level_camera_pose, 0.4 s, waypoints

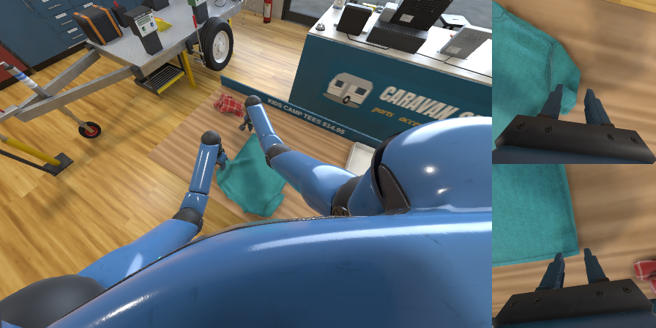R 49 760 625, 7 99 11, -85 0 53, 38. L -139 759 394, 0 100 0, -85 0 53, 42. Base. Head -18 62. Camera 807, 0 88 47, 100 0 0
R512690406507599511415500553038 L465690349500600500415500553042 B500500500 E500500

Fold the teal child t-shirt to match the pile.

R512698407506599511415500553038 L463697346
